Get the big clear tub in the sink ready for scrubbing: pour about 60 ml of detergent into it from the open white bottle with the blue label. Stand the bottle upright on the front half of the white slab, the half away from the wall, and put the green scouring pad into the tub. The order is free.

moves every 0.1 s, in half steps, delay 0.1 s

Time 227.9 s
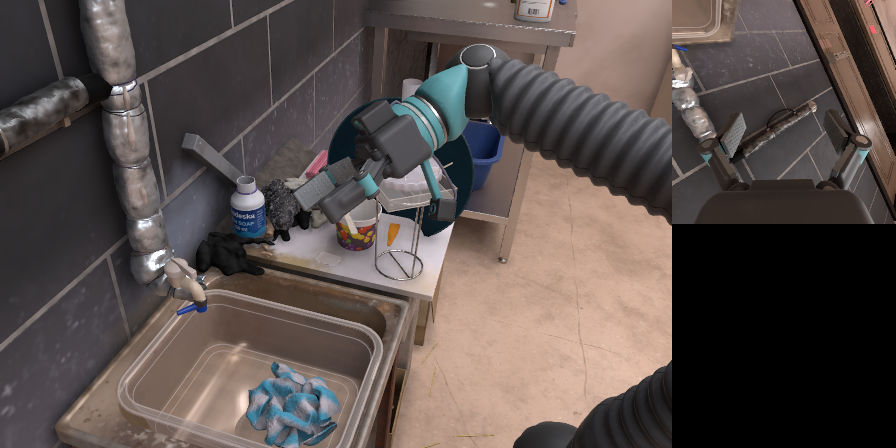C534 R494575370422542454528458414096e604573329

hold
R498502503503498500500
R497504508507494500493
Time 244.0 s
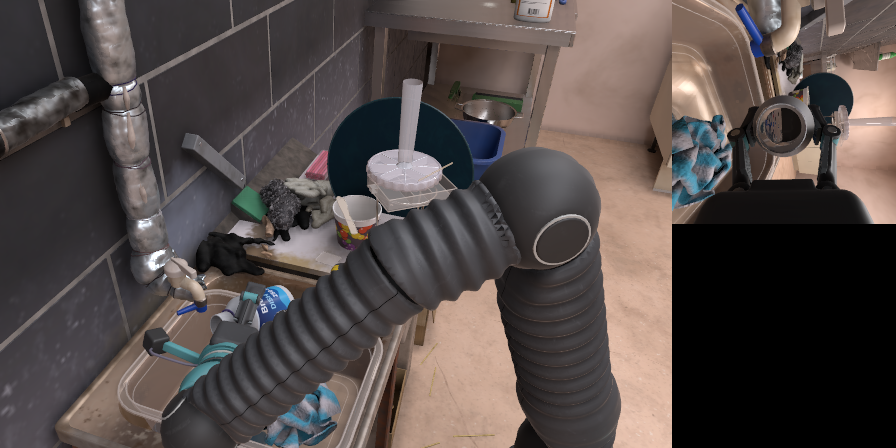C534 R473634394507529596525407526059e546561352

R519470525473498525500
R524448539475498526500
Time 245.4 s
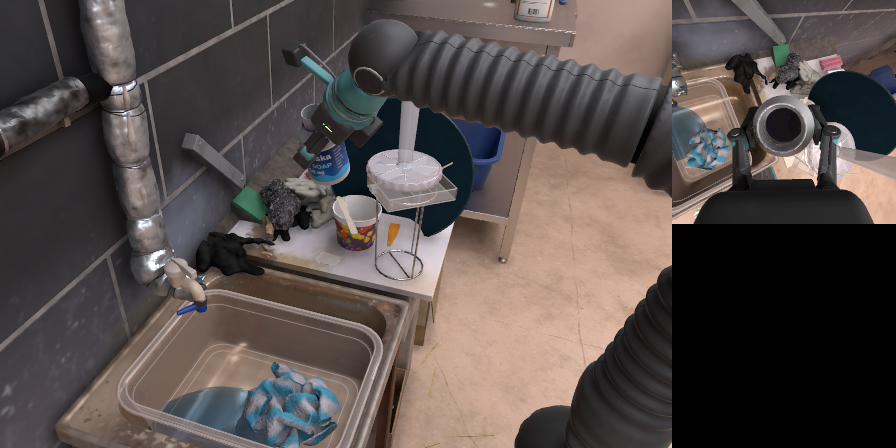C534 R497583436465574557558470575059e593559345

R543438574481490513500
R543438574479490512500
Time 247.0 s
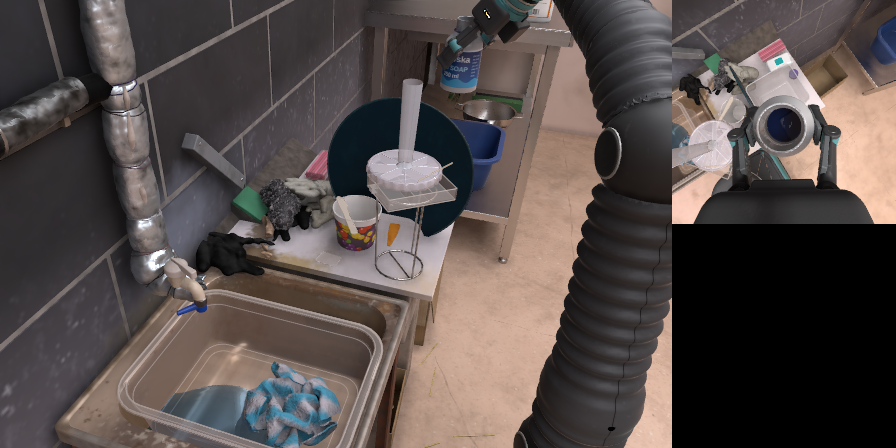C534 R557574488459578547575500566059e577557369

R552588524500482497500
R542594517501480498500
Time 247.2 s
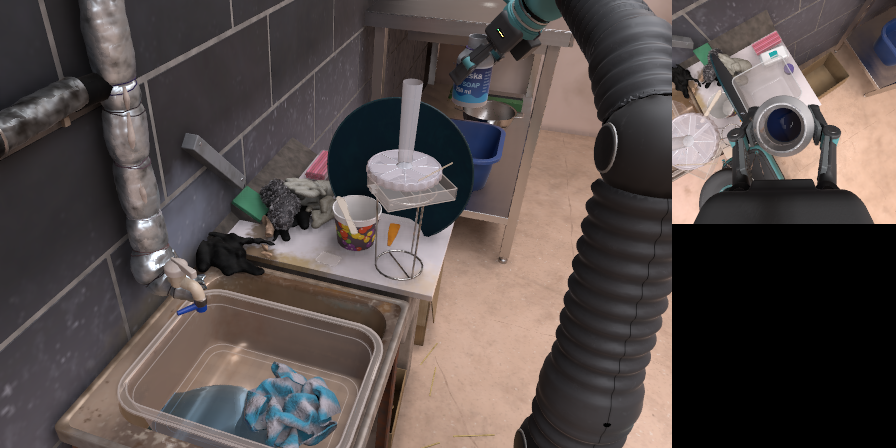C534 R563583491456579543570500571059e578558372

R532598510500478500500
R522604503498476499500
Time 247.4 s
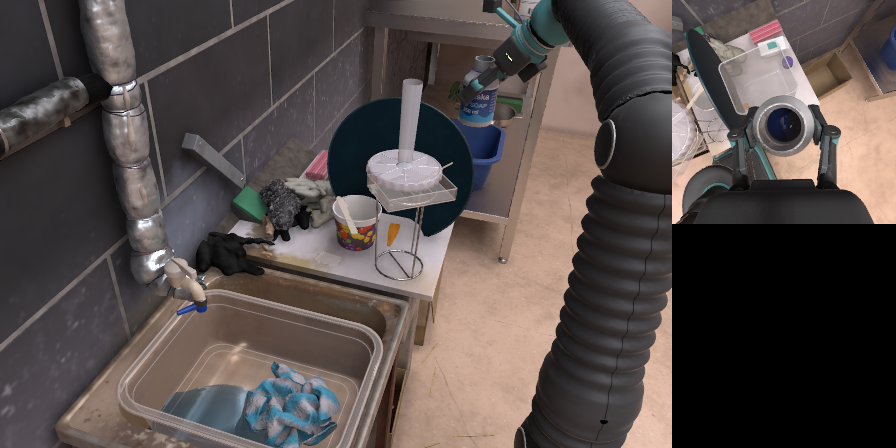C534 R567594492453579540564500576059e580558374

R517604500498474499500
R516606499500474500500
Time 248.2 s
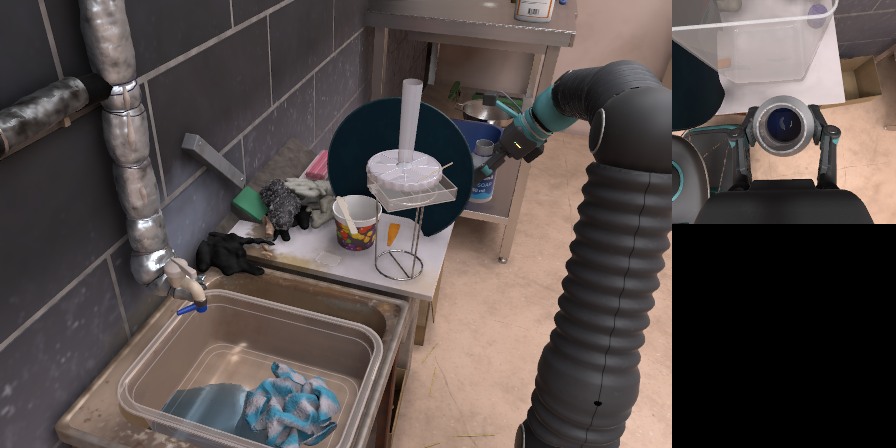C534 R572631492443579523537500593059e584561387

hold
hold
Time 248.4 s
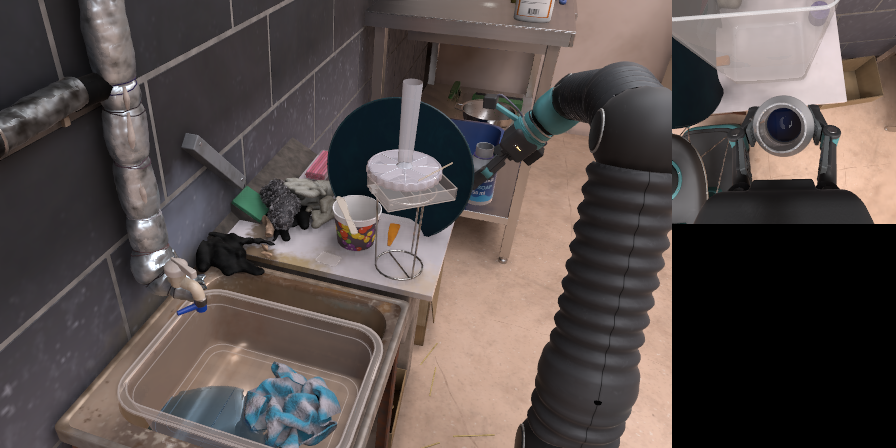C534 R572631492443579523537500593059e584561387

hold
hold
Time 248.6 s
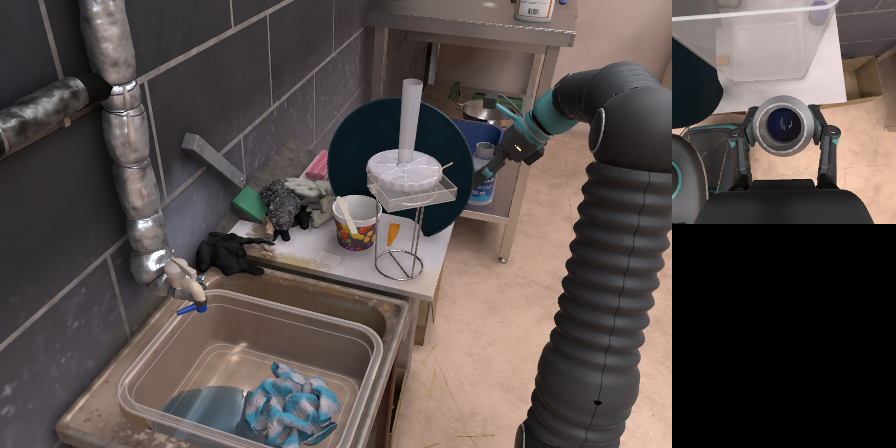C534 R572631492443579523537500593059e584561387

hold
hold
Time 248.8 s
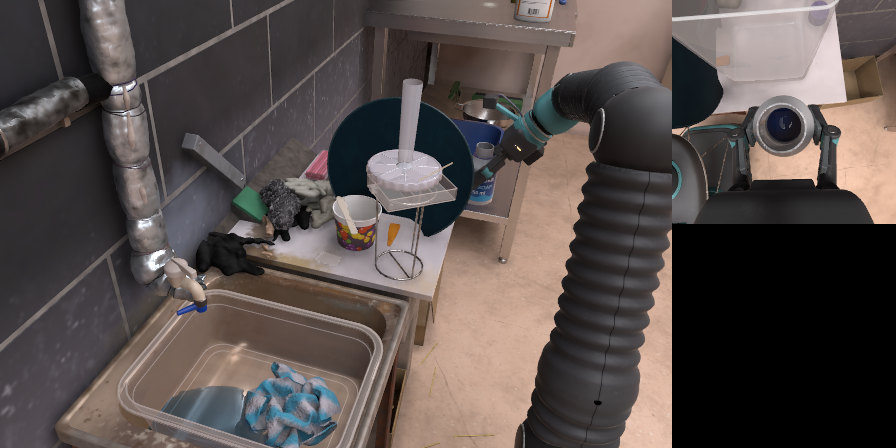C534 R572631492443579523537500593059e584561387

hold
hold
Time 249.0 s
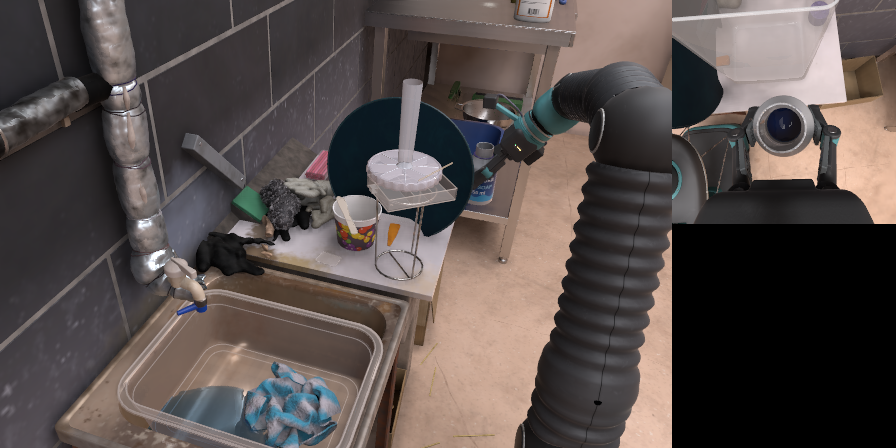C534 R572631492443579523537500593059e584561387

hold
hold
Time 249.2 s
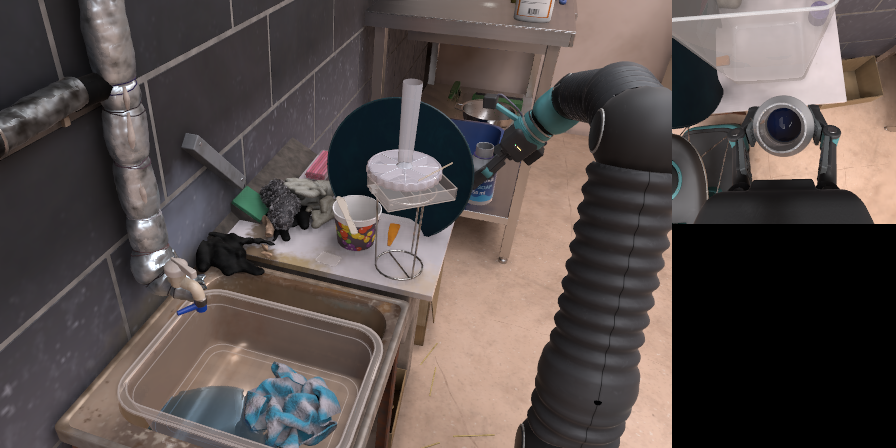C534 R572631492443579523537500593059e584561387

R489506505
R476514513
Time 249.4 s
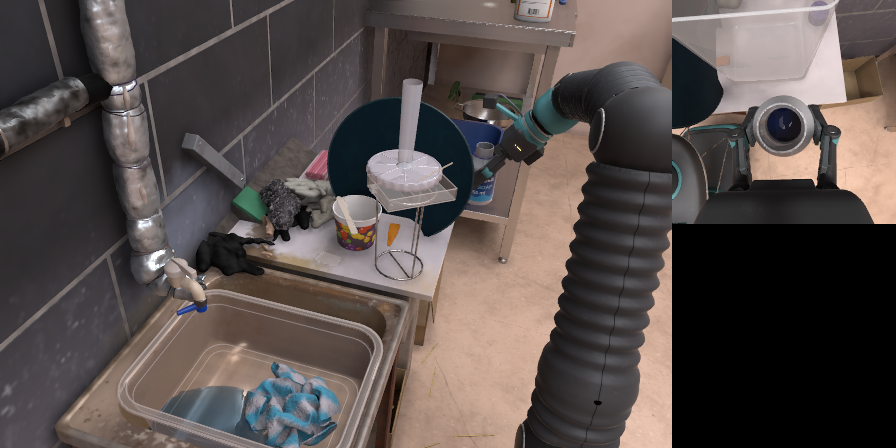C534 R571631492443579523537500593059e584561388

R462522520
R452526523
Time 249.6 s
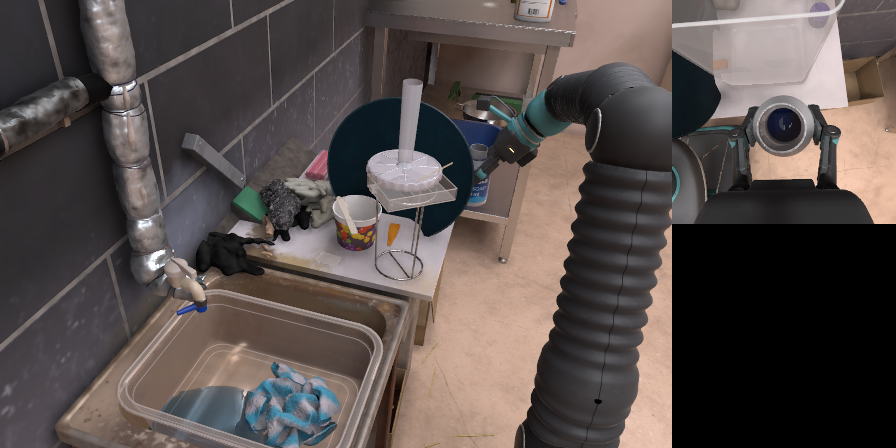C534 R568634494443579523537500593059e583562390

R457528516
R468524507
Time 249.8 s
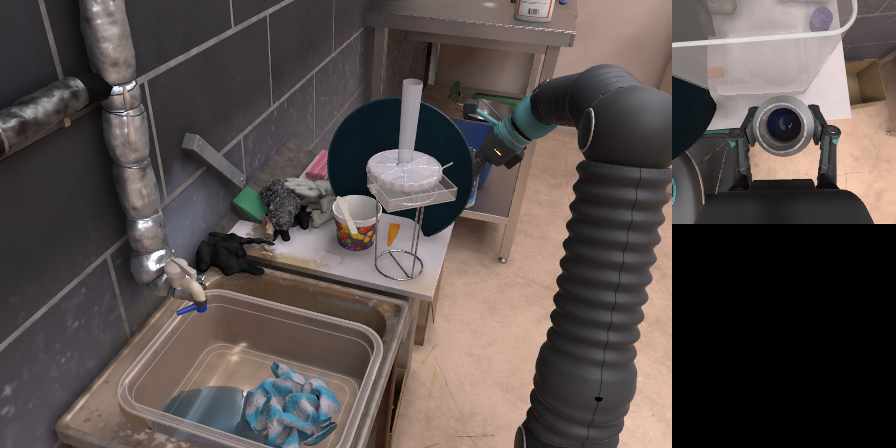C534 R563637497443579523537500593059e582563392

R480516501
R488512499500500500523
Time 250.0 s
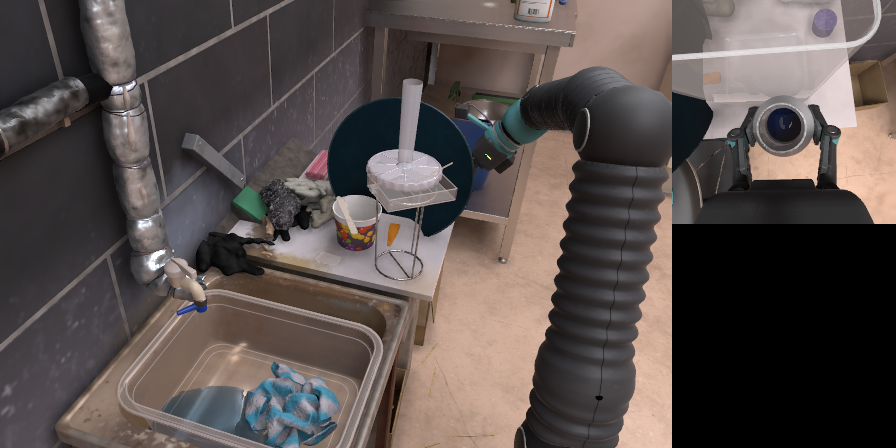C534 R560639497443579523537500593059e581563392

R496508499
R498504499
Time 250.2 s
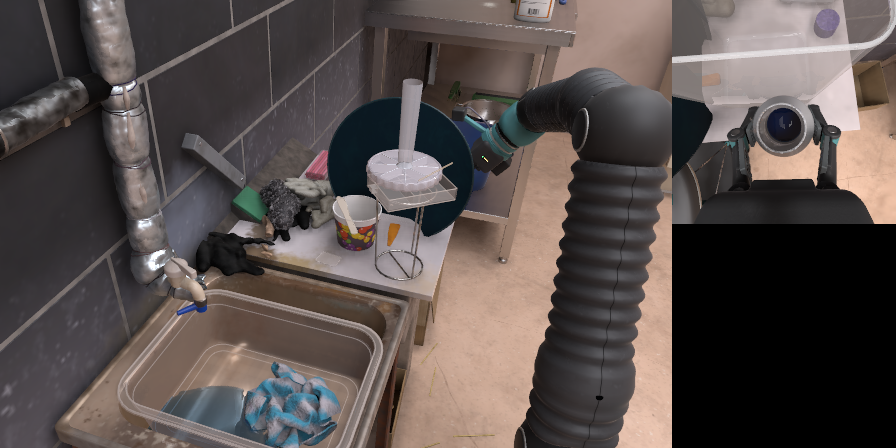C534 R560639497443579523537500593059e581563393

hold
hold
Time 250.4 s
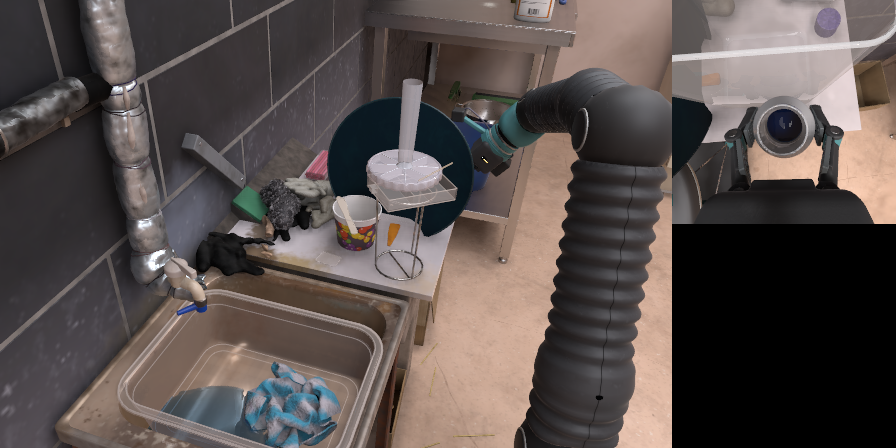C534 R560640497443579523537500593078e581563393

hold
hold
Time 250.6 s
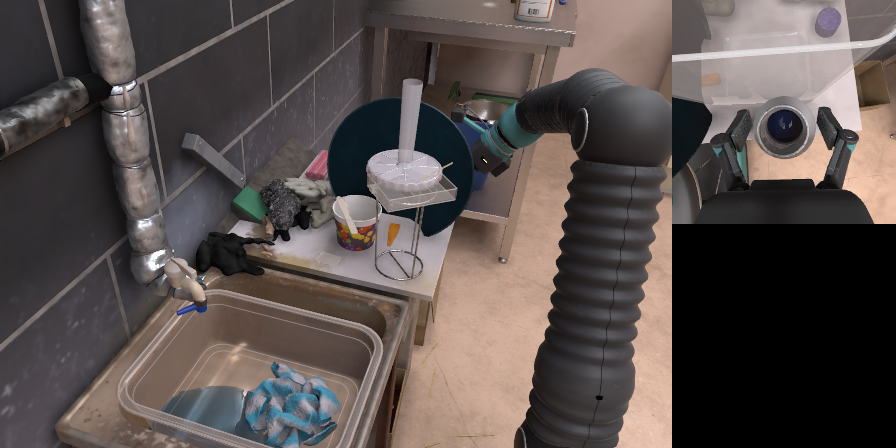C534 R560640497443579523537500593082e581563393

hold
R507490497
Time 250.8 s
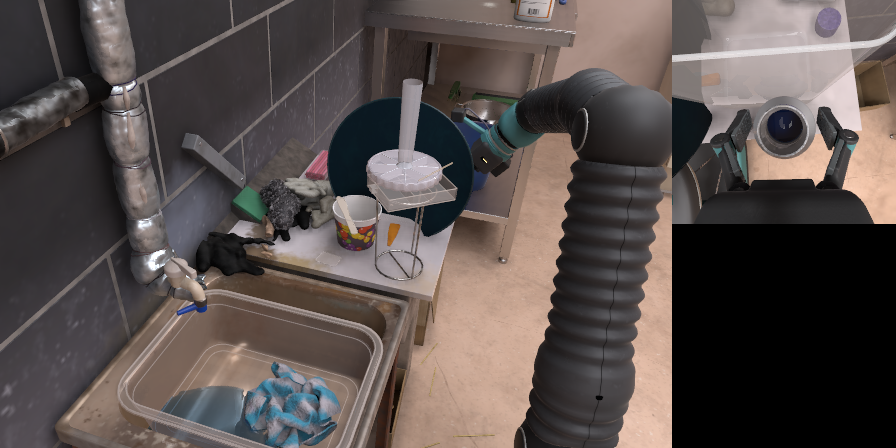C534 R560640497443579523537500593082e581563393

R516476494
R528456488
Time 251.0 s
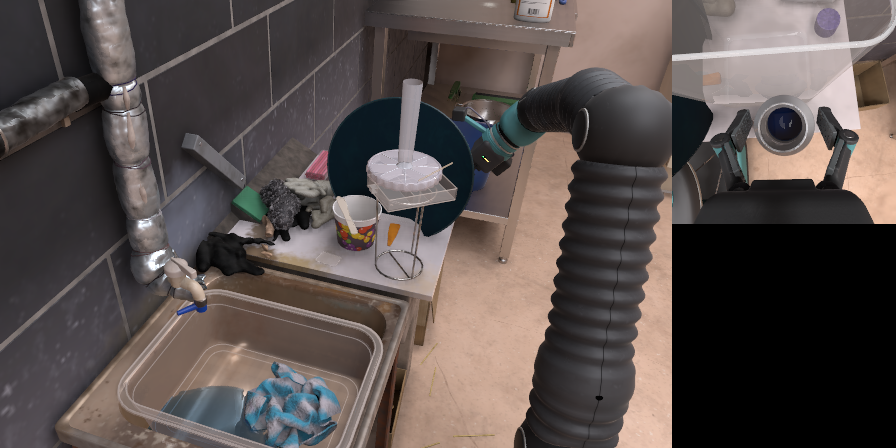C534 R561637496443579523537500593082e582562391

R535440485500504500500
R529424493498510499500
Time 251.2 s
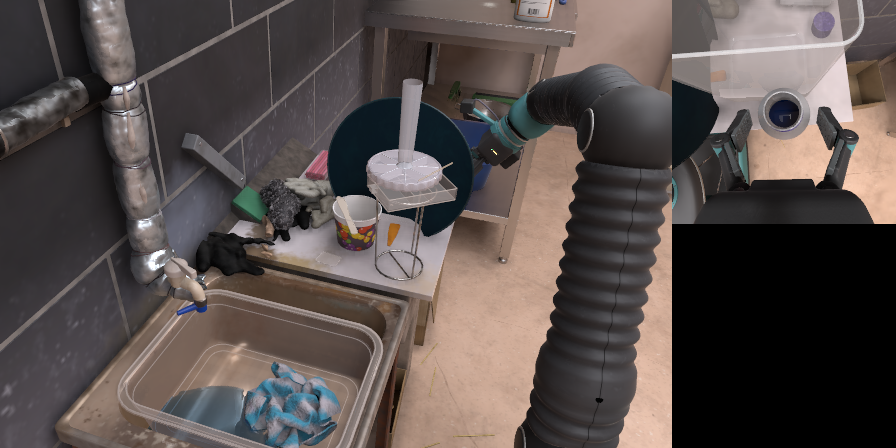C534 R565631494444579524538500592082e582561388

R518412503500516497500
R503404509498522496500
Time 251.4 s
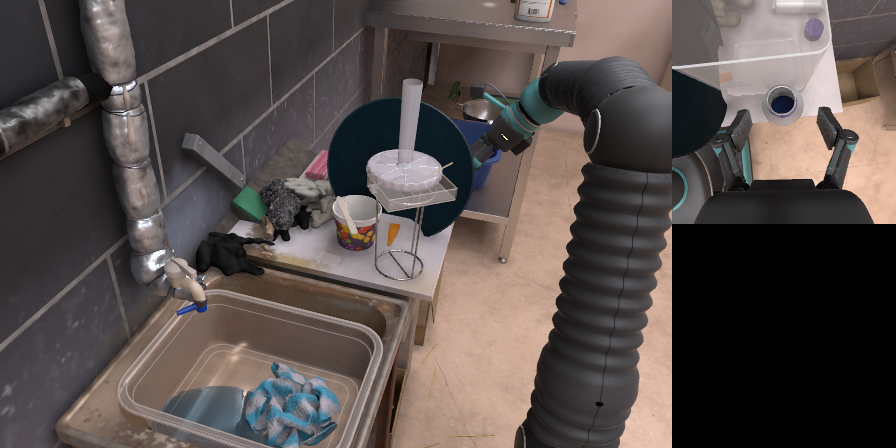C534 R567622495446580527544500590082e582561385

R495396514496526495500
R490396518496528495500
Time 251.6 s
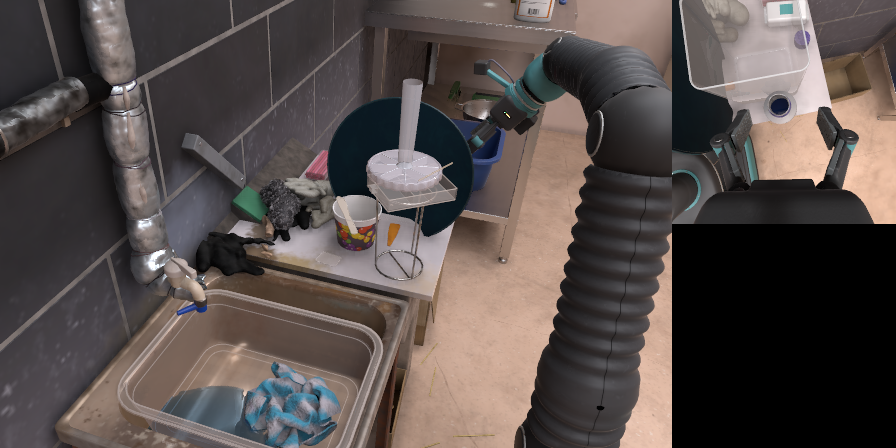C534 R567611496450581530552500585082e581560383

R487396515498528496500
R474404509498518496500
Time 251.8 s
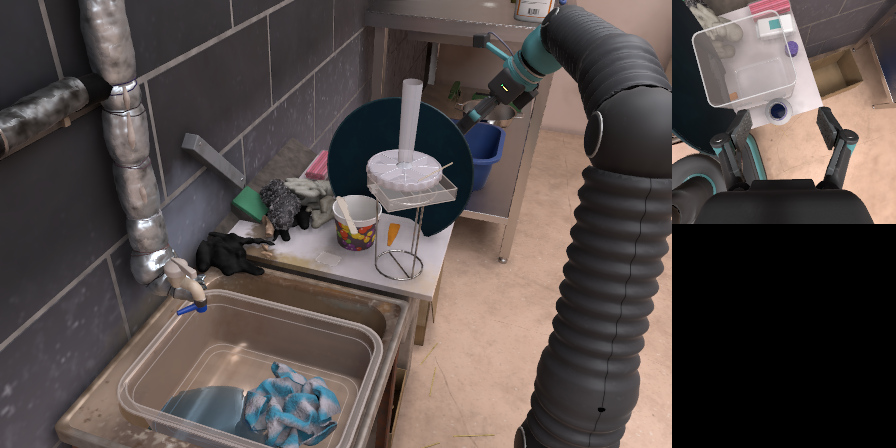C534 R565599498455582535561500579082e580560382

R461412500498508496500
R444422490500496497500
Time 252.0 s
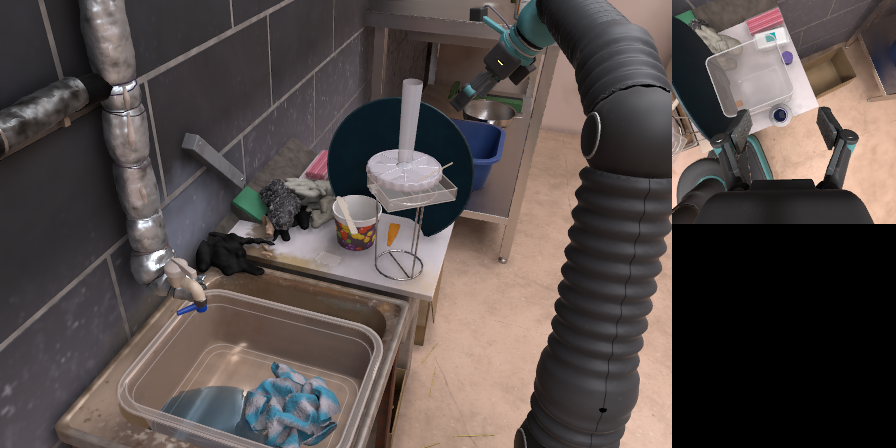C534 R562590498458583535564500577082e579560383

R429430480498486499500
R419440476498484499500
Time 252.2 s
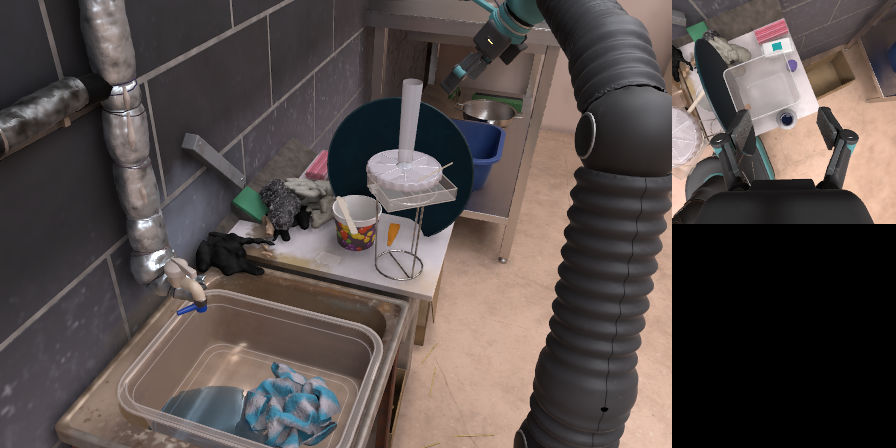C534 R554582496457584533560499580082e577560384

R415448472498488499500
R411462467497502498500
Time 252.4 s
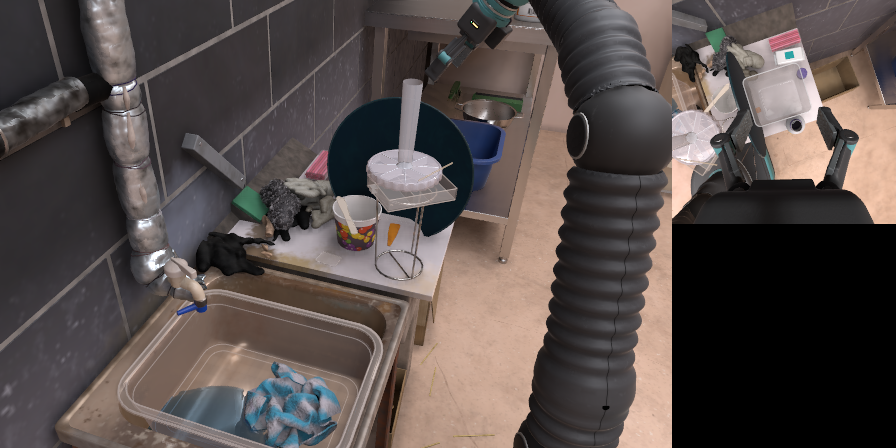C534 R545576493456585531556499583082e575560385

R405478465497514498500
R403486461497524498500
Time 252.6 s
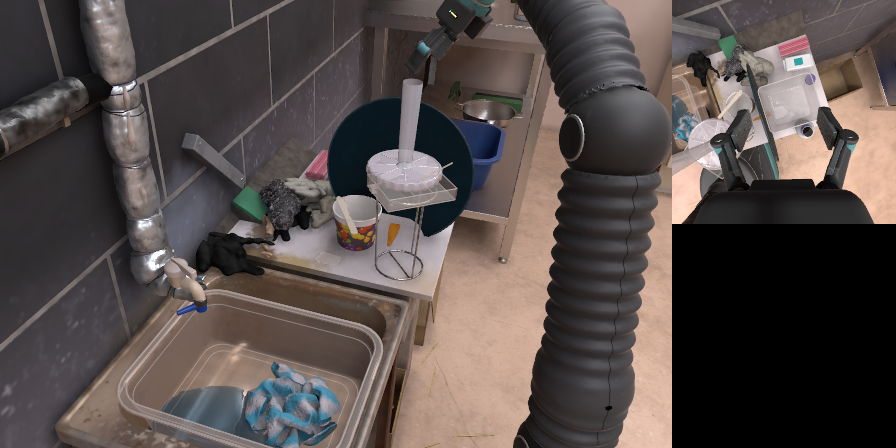C534 R535573489459586532561500580082e573560382

R404492460495528497500
R404492460495530497500
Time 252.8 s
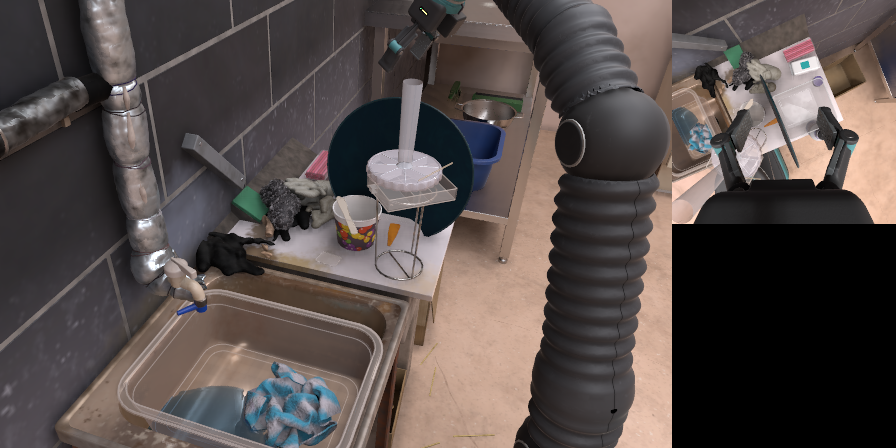C534 R524572485464587534569500573082e570559379

R403494461495530497500
R404498463498526496500
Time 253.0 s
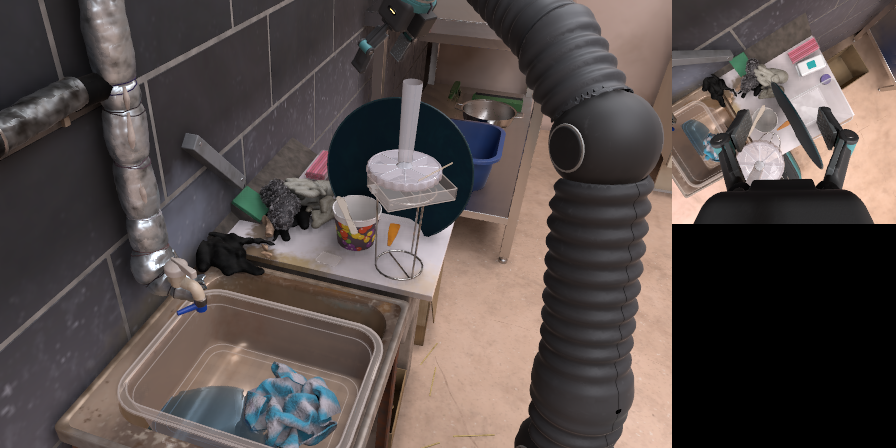C534 R514572481469588537577500564082e568559379

R406510467500518497500
R415532475506502499500
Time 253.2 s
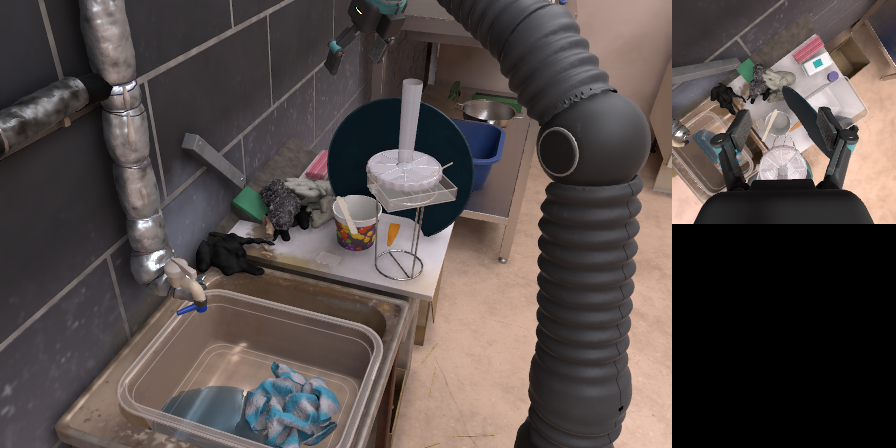C534 R504572477474588539581499558082e564560378

R420554486512488501497
R425570492516476501500
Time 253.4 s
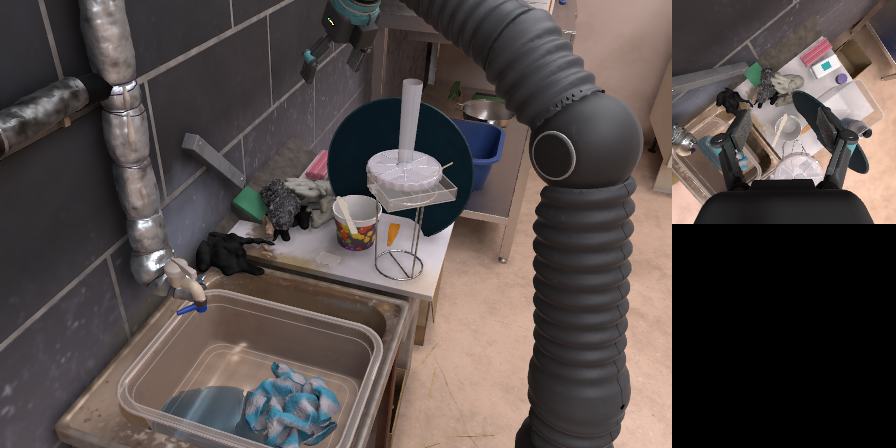C534 R495578475473587541579496561082e563559377

R430578495519470501496
R437582500517468500500
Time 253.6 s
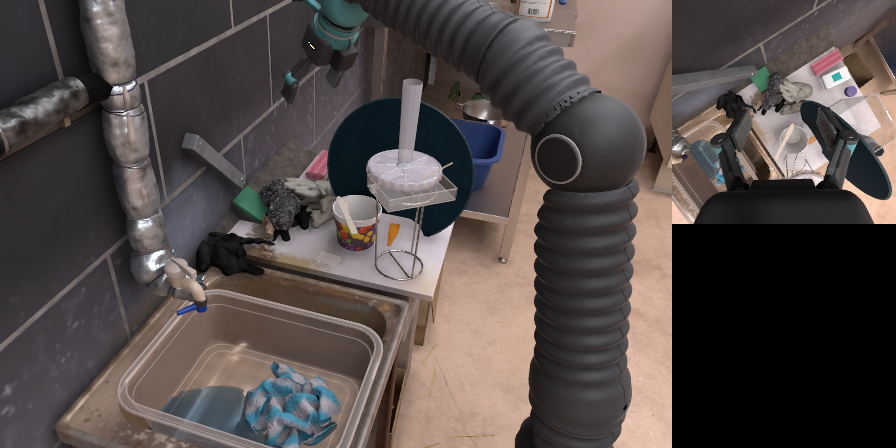C534 R487586475468584544572492569081e563559375

R442586503514466500500
R449592511511464498500
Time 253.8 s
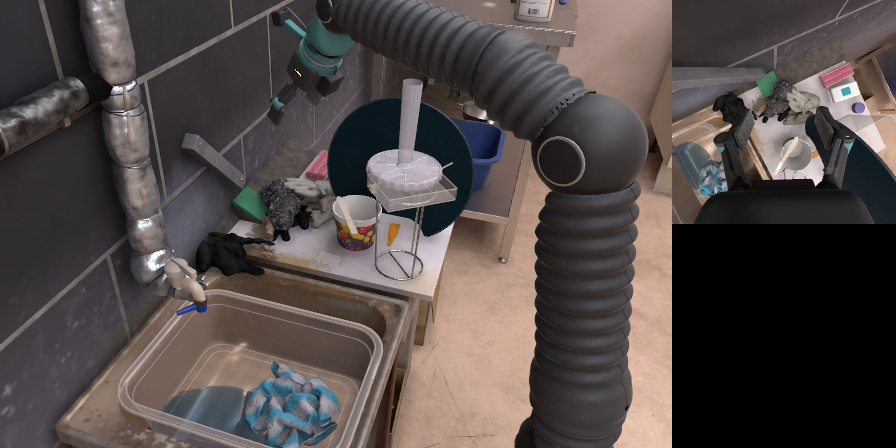C534 R480595475463582544563487576078e563559375

R459596517508464496500
R464598524505464493500
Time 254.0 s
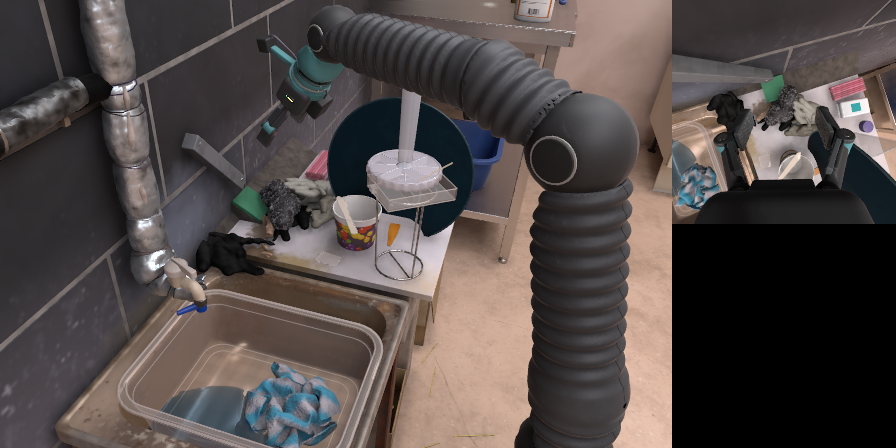C534 R475605476459581542552484584078e560560378

R466600528503464492500
R467598526503464492500
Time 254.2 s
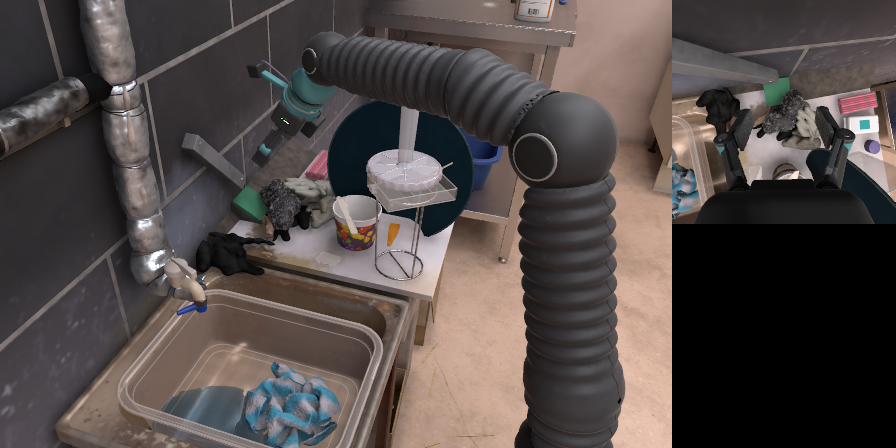C534 R471616479456582537540481590078e557562382

R467594523505466493500
R474578521505472493500
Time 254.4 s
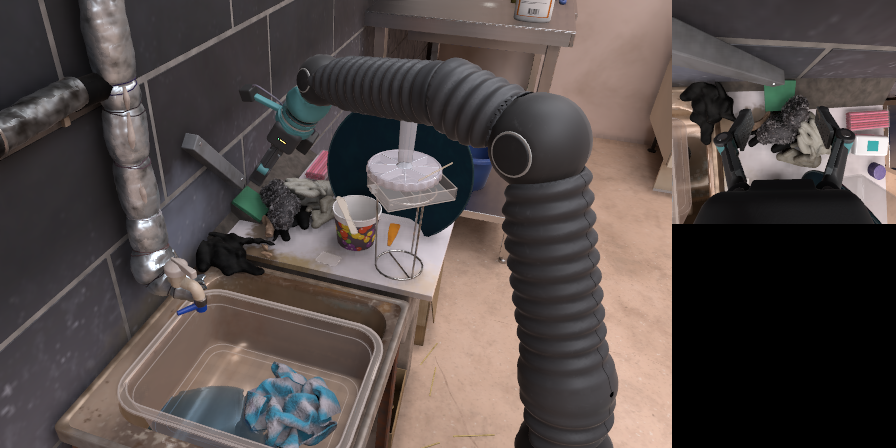C534 R468626482454583532528479594078e553564388

R481558516503480495500
R490530508501488498500
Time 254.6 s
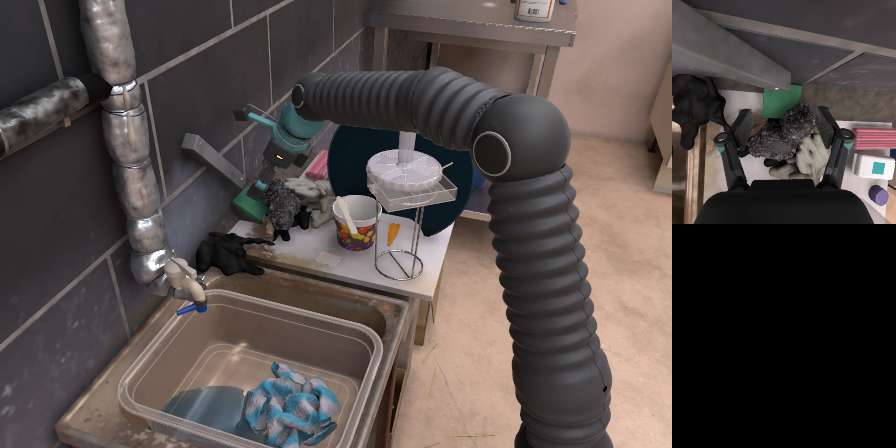C534 R466633484453583529519477595078e551566391

hold
hold
